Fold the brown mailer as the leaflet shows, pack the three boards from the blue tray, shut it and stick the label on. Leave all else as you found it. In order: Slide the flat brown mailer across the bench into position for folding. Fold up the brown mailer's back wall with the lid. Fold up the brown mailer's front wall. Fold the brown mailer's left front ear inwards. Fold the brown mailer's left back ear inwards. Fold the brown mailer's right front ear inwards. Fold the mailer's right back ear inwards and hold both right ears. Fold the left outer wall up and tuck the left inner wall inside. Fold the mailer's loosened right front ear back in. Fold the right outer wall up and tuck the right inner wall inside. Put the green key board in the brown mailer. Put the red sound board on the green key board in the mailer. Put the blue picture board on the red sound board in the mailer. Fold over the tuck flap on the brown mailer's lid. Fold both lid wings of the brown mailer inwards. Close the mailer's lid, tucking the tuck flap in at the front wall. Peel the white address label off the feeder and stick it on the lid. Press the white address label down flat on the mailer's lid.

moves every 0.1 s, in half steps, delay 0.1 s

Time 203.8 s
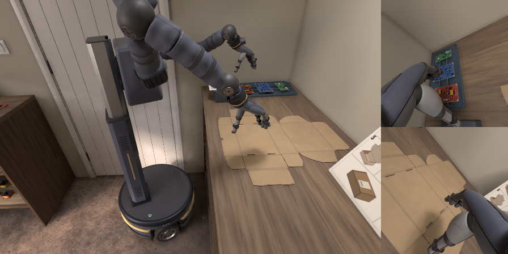C534 R547614415500600500594500535096t515488623i521606624m504606625r487607622l472604602e465516393 L568599536500600500406500465096t515512623i521394624m504394625r487393622l472396602e495584581

hold
R500494500 L500494500
R500480500e500482500 L500480500e500482500
R500464500e500464500 L498464501e500464500
R498452501e498456501 L498454501e500456500
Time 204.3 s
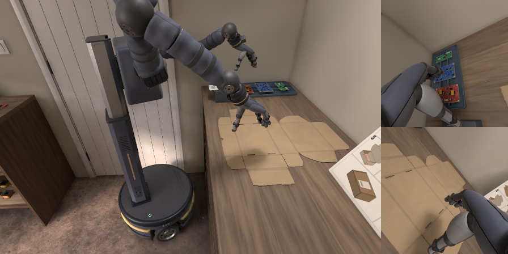C534 R547610415500600500594500535096t515488623i521606624m504606625r487607622l472604602e464512393 L568594536500600500406500465096t515512623i521394624m504394625r487393622l472396602e495580581

R498452501e497456502 L498452501e502456499
R500456500e498458501 L500456500e502456499
R500468500e505462497 L500468500e498464501
R500486500e507476496 L500486500e498480501
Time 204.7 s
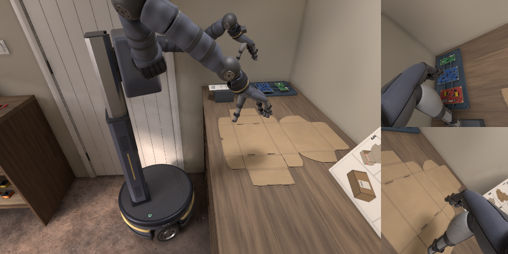C534 R547600415500600500594500535096t515488623i521606624m504606625r487607622l472604602e464503393 L568585536500600500406500465096t515512623i521394624m504394625r487393622l472396602e495571581

L500498500
hold
hold
hold
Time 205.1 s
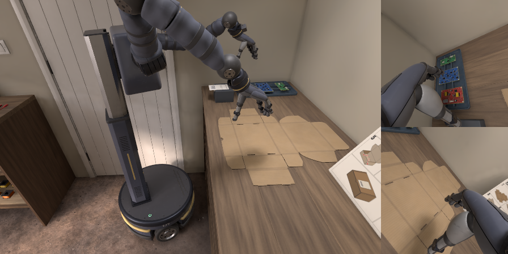C534 R547600415500600500594500535096t515488623i521606624m504606625r487607622l472604602e465502393 L568585536500600500406500465096t515512623i521394624m504394625r487393622l472396602e495571581

hold
B499500497
B498500492
B497500485
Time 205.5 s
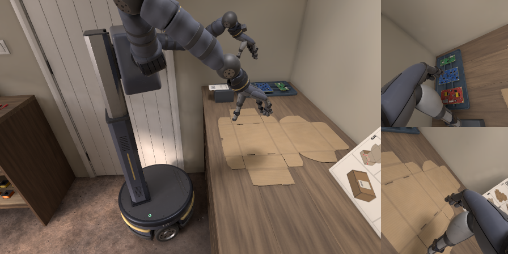C534 R546600414500600500594500534096t515488623i521606624m504606625r487607622l472604602e464502393 L568585536500600500406500465096t515512623i521394624m504394625r487393622l472396602e495570581

B495500478
L498498497 B494500472
R496498498 L498498497 B493500466
B491500460
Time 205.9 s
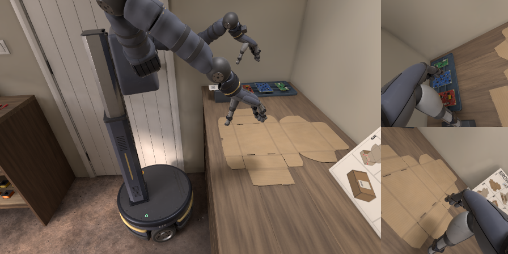C534 R536600403500600500596500526096t515488623i521606624m504606625r487607622l472604602e452502389 L568585522500600500404500473096t515512623i521394624m504394625r487393622l472396602e499570573

B489500454
B488501449
B488501444
R499500498 L499498498 B487501440
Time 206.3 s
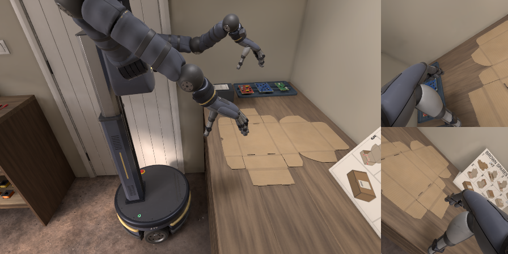C534 R518600387500600500599500513096t515488623i521606624m504606625r487607622l472604602e436502385 L566585501500600500401500486096t515512623i521394624m504394625r487393622l472396602e503570563

R499500498 B485501436
B484501432
L497498499 B484501428
B483501425
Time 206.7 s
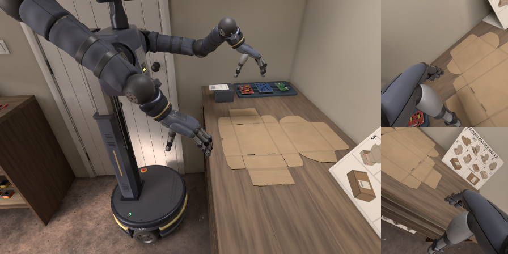C534 R487600368500600500600500493096t515488623i521606624m504606625r487607622l472604602e407502382 L557585470500600500400500506096t515512623i521394624m504394625r487393622l472396602e508570544

B482501422
L498500501 B482502420
B482502417
B481502417
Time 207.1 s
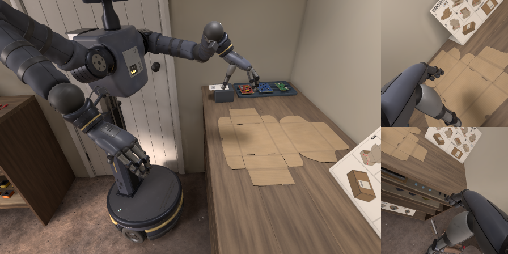C534 R440600353500600500594500466096t515488623i521606624m504606625r487607622l472604602e362502389 L534585431500600500406500533096t515512623i521394624m504394625r487393622l472396602e507570513

B481502417
B481502417
R499498503 B481502417
B481502417
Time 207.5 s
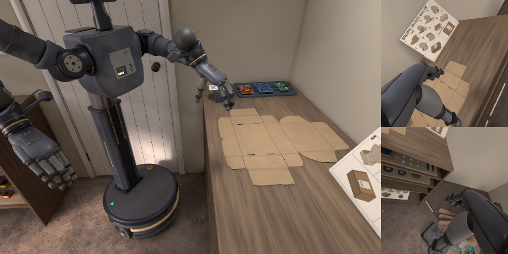C534 R399600350500600500584500446096t515488623i521606624m504606625r487607622l472604602e336502401 L509585406500600500415500553096t515512623i521394624m504394625r487393622l472396602e502570494

B482502418
B482502420
B482502423
B483502426
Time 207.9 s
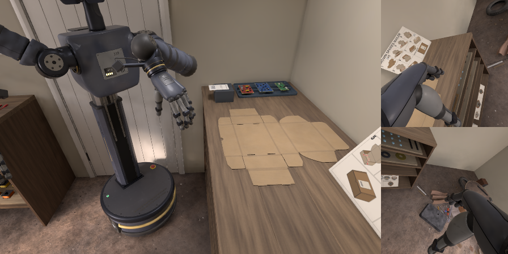C534 R354600358500600500568500427096t515488623i521606624m504606625r487607622l472604602e306502423 L474585384500600500431500573096t515512623i521394624m504394625r487393622l472396602e490570472

B484502429
B485502432
L503500501 B486501435
B486501440
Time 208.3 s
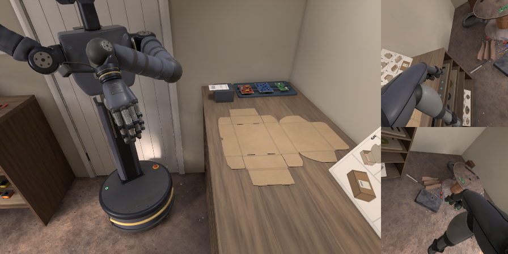C534 R318600374500600500551500414096t515488623i521606624m504606625r487607622l472604602e284502449 L441585374500600500449500586096t515512623i521394624m504394625r487393622l472396602e475570456

B487501444
R503500501 B489501448
L503500501 B490501453
R503500498 B491501459
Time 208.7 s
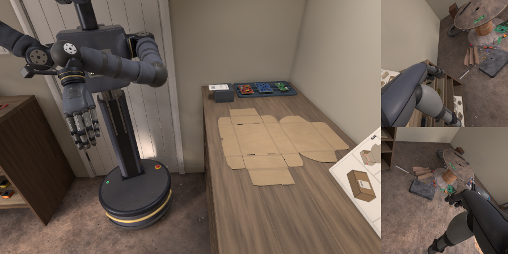C534 R291600394500600500534500406096t515488623i521606624m504606625r487607622l472604602e270502476 L412584371500600500465500594096t515512623i521394624m504394625r487393622l472396602e458570444

B493501466
L503500501 B494501471
B495501477
L503500501 B496501483
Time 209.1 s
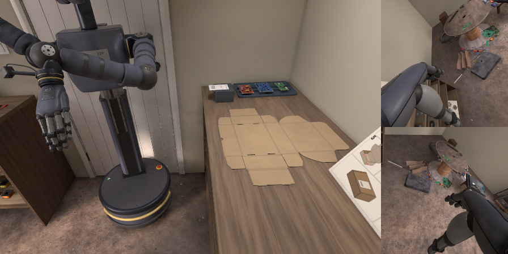C534 R280600404500600500526500403096t515488623i521606624m504606625r487607622l472604602e266502486 L399585371500600500473500596096t515512623i521394624m504394625r487393622l472396602e451570440

R503500498 B498501490
L503500501 B501501495
B507501498
B516501497
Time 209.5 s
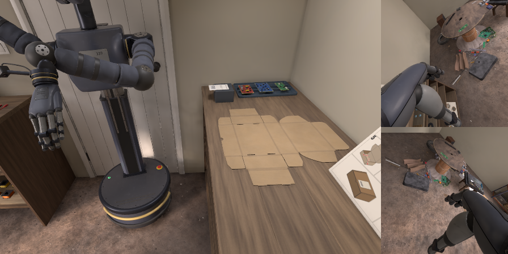C534 R278600405500600500524500403096t515488623i521606624m504606625r487607622l472604602e266502489 L396584371500600500475500597096t515512623i521394624m504394625r487393622l472396602e449570438

B526501494
B536500490
B546500487
B553499487
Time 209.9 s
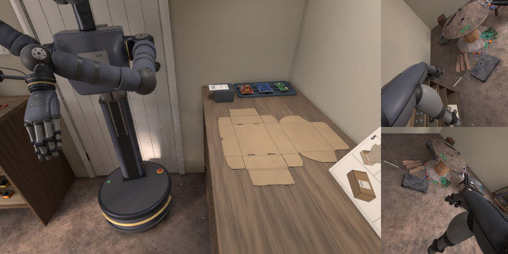C534 R282600391500600500524500403096t515488623i521606624m504606625r487607622l472604602e269502475 L400584356500600500475500597096t515512623i521394624m504394625r487393622l472396602e453570423

B559499487
B564499488
B566499489
B567498489
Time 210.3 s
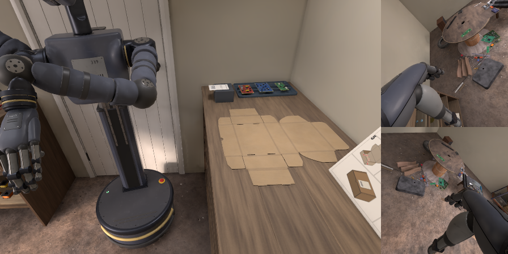C534 R285600370500600500522500403096t515488623i521606624m504606625r487607622l472604602e274502457 L403584333500600500477500597096t515512623i521394624m504394625r487393622l472396602e456570403

B566498490
B564498492
B559498494
R499498503 B553498495
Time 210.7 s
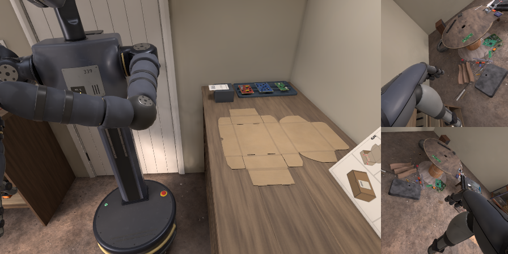C534 R288600344500600500520500402096t515488623i521606624m504606625r487607622l472604602e279502432 L405585304500600500480500598096t515512623i521394624m504394625r487393622l472396602e460570373

B545499497
B537499499
B527499499
B516499500
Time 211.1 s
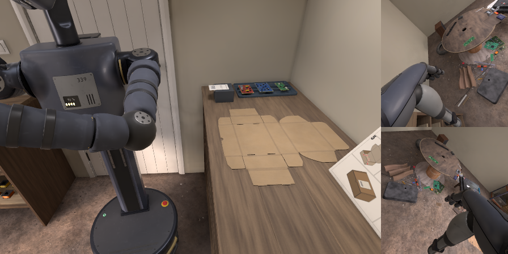C534 R291600326500600500518500402096t515488623i521606624m504606625r487607622l472604602e283502411 L406585284500600500481500598096t515512623i521394624m504394625r487393622l472396602e463570349

hold
B501499506
B500499512
B500499520
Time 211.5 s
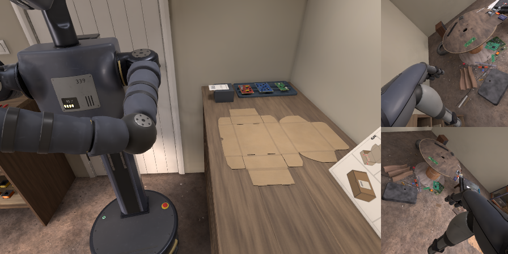C534 R292600324500600500520500402096t515488623i521606624m504606625r487607622l472604602e284502408 L409584284500600500480500598096t515512623i521394624m504394625r487393622l472396602e465570349

B500499527
R504500495 L505502497 B501499534
B501499540
B501499547
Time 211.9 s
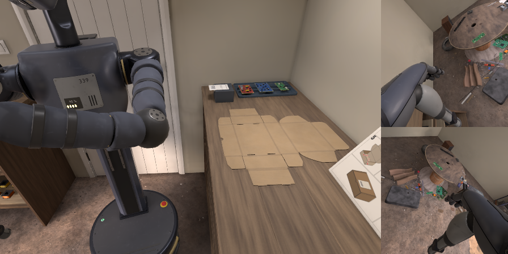C534 R304600313500600500529500404096t515488623i521606624m504606625r487607622l472604602e287502396 L424585285500600500470500595096t515512623i521394624m504394625r487393622l472396602e473570356

B501499553
R503500501 L503500501 B501499559
B502499564
B502499569
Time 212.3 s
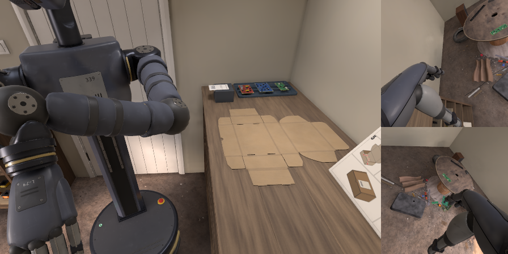C534 R324600300500600500543500410096t515488623i521606624m504606625r487607622l472604602e293502383 L447585291500600500456500590096t515512623i521394624m504394625r487393622l472396602e483570366

B502499573
B502499576
R501498502 B502499579
B502499581
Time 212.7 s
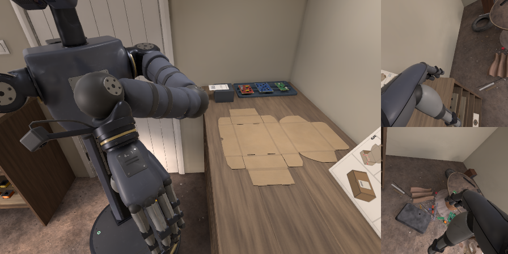C534 R361600286500600500565500424096t515488623i521606624m504606625r487607622l472604602e312502355 L482585307500600500435500576096t515512623i521394624m504394625r487393622l472396602e499571392

L501500502 B503499583
B503499584
B503499585
B503499583
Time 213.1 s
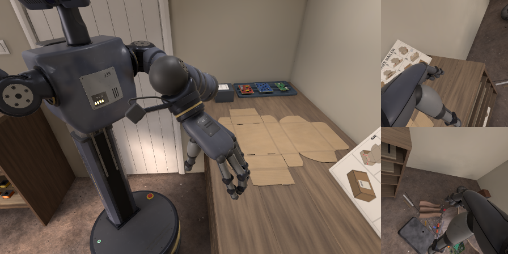C534 R395600281500600500580500440096t515488623i521606624m504606625r487607622l472604602e329501340 L509585328500600500420500560096t515512623i521394624m504394625r487393622l472396602e506571411

B503499582
B502499580
R500500500 B502499577
B503499573
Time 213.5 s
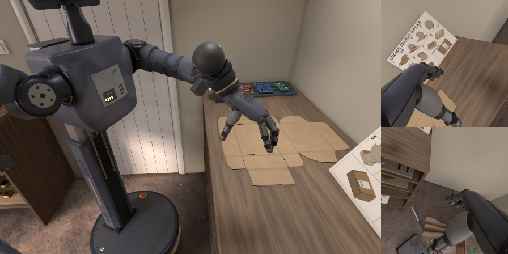C534 R437600285500600500593500464096t515488623i521606624m504606625r487607622l472604602e361501323 L533585362500600500407500536096t515512623i521394624m504394625r487393622l472396602e508571445

B503499570
B502498566
B502498560
B502498553
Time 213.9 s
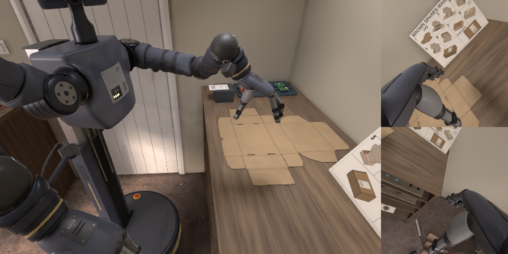C534 R467600296500600500599500483096t515488623i521606624m504606625r487607622l472604602e385501318 L546585390500600500401500516096t515512623i521394624m504394625r487393622l472396602e505571466

R497498499 L497498499 B502498547
B502498541
R497500499 B502498534
R497500499 L501500497 B502498528
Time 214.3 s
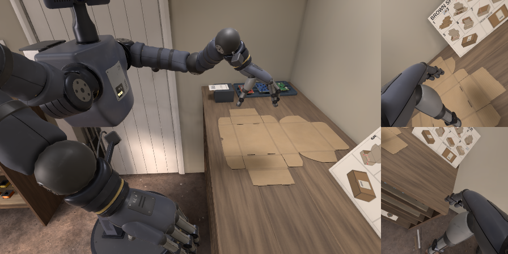C534 R482600305500600500600500495096t515488623i521606624m504606625r487607622l472604602e397501317 L550585408500600500400500505096t515512623i521394624m504394625r487393622l472396602e501571477

B502498520
R499500498 B501498512
L498498497
R497500499
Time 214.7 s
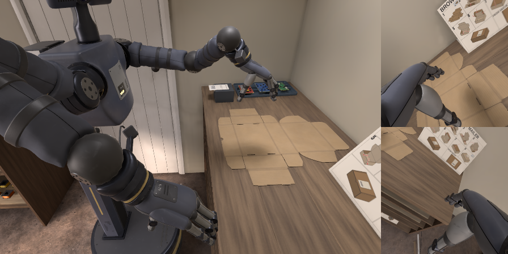C534 R489600309500600500600500500096t515488623i521606624m504606625r487607622l472604602e404502317 L551585416500600500400500499096t515512623i521394624m504394625r487393622l472396602e498571483

hold
hold
hold
hold
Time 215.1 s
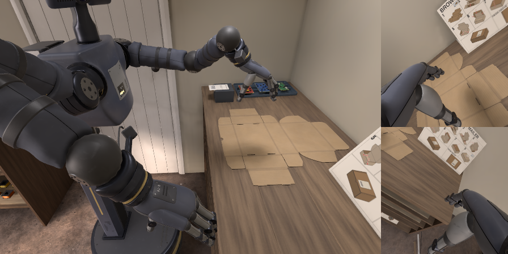C534 R489600309500600500600500500096t515488623i521606624m504606625r487607622l472604602e404502317 L551584415500600500400500500096t515512623i521394624m504394625r487393622l472396602e498570483

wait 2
B500500500
Li501500500r500508501l500501501
Li502500500m501500500r500538496l502520507
Li502500500m502500500r502563471l505552498
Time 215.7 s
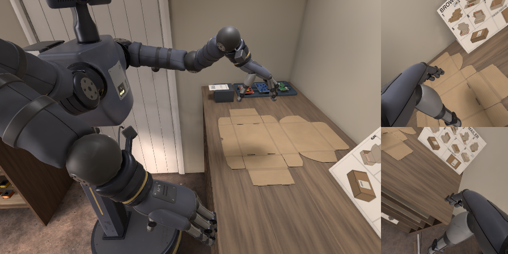C534 R489600309500600500600500500096t515488623i521606624m504606625r487607622l472604602e404502317 L551584415500600500400500500096t515512623i522395624m504394625r487407623l472401605e498570483

Lr502553450l507562471
Lr502526452l505541452
Lr501505473l502513464
Ll500500483
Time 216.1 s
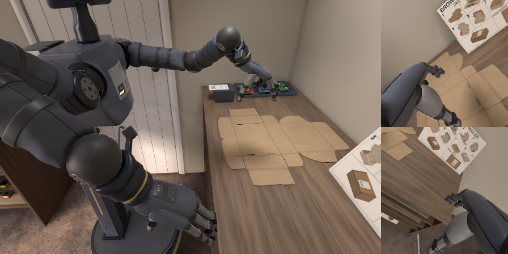C534 R489600309500600500600500500096t515488623i521606624m504606625r487607622l472604602e404502317 L551584415500600500400500500096t515512623i523394624m506394625r489460572l479462570e498570483

hold
Lr500499499l500499497
Ri501500500r500492501l500499501 Lr500499499l501500498
Ri502500500m501500500r500462496l502480507
Rm502500500r502437471l505448498
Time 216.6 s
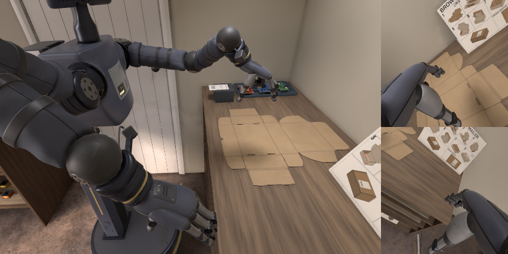C534 R489600309500600500600500500096t515488623i521606624m504606625r487605622l472604602e404502317 L551584415500600500400500500096t515512623i523394624m506394625r490460567l478461560e498570483

Ri502500500m502500500r502447450l507438471
Rr502474452l505459452
Rr501496473l502486462
Rl500500483
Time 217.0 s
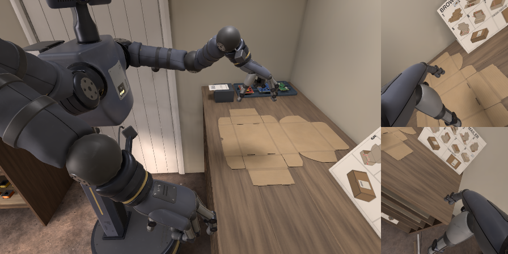C534 R489600309500600500600500500096t515488623i524605624m506606625r489540572l479538569e404502317 L551584415500600500400500500096t515512623i523394624m506394625r490460566l479461560e498570483

hold
Rr500500499l500501498 L502502503
Rr500500499l501501499 L508508516498500501500
Rl501501499 L520522539498500504500
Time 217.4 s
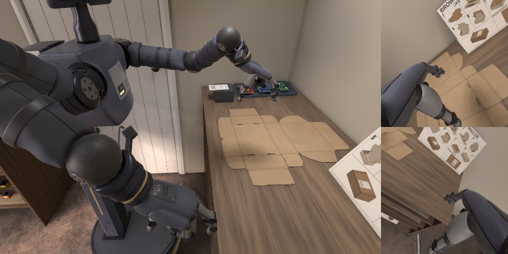C534 R489600309500600500600500500096t515488623i524605624m506606625r490540567l478539561e404502317 L552585415500600500400500500096t515512623i523394624m506394625r490460566l479461560e498571484

L533538567495502508500
L542554597494502509500
L545566623494500506500e480554588
L541576644493500504500e469562597
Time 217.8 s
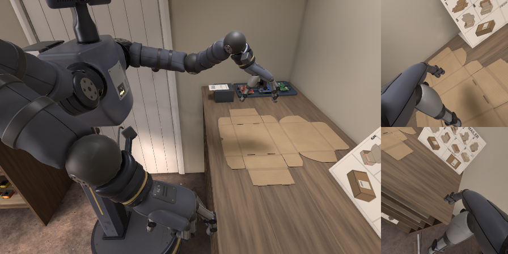C534 R489600309500600500600500500096t515488623i524605624m506606625r490540566l479539560e404502317 L559594432495600497400495501096t515512623i523394624m506394625r490460566l479461560e496580499

L534580658495500503500e457560605
L523578668e448552606
L512572670502498499500e442542603
L501562660505498497500e438532593
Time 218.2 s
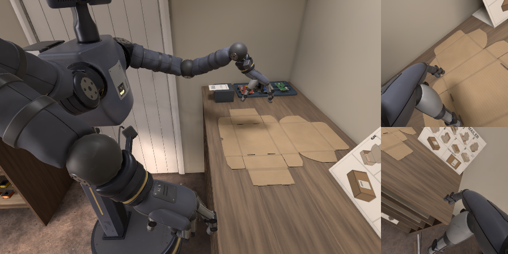C534 R489600309500600500600500500096t515488623i524605624m506606625r490540566l479539560e404502317 L565609462493600494400493501096t515512623i523394624m506394625r490460566l479461560e488589516

L494550644507498496500e441524580
L489538618508498497500
L489526587506500498500
L493512552503500498500
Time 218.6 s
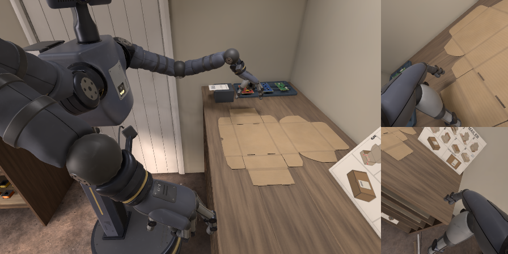C534 R489600309500600500600500500096t515488623i524605624m506606625r490540566l479539560e404502317 L564622496495600499400495499096t515512623i523394624m506394625r490460566l479461560e474595536

L497504521
hold
hold
hold
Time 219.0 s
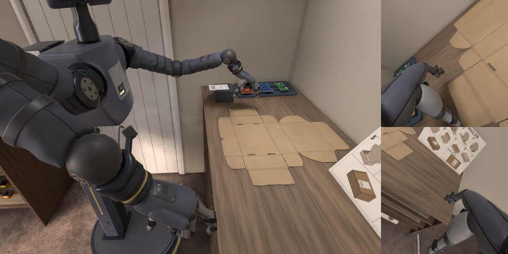C534 R489600309500600500600500500096t515488623i524605624m506606625r490540566l479539560e404502317 L564623501496600499400496499096t515512623i523394624m506394625r490460566l479461560e473595538

hold
R501500502
R508500502501500497500
R519500504502500492500 L500500500
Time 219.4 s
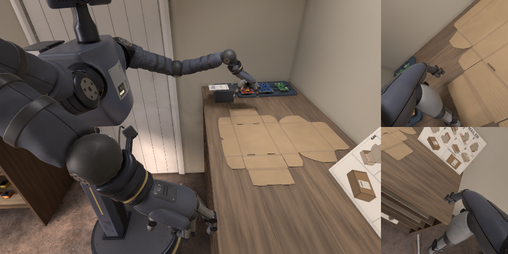C534 R489600309501600500600499500096t515488623i524605624m506606625r490540566l479539560e404502317 L564623501496600500400496499096t515512623i523394624m506394625r490460566l479461560e473595538

R529500505504500488500
R539498506507502484500
R549498507506504480500e515522479
R558498506507506477500e521524477
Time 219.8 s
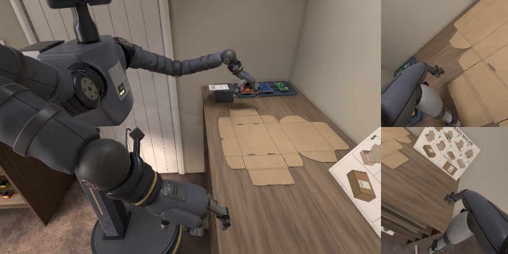C534 R498600311513599504599487498096t515488623i524605624m506606625r490540566l479539560e406506313 L564622501496600500400496499096t515512623i523394624m506394625r490460566l479461560e473595538

R563498503506508475500
R566500499506512475500
R567502493507516474500
R566506484507522474500e519560462
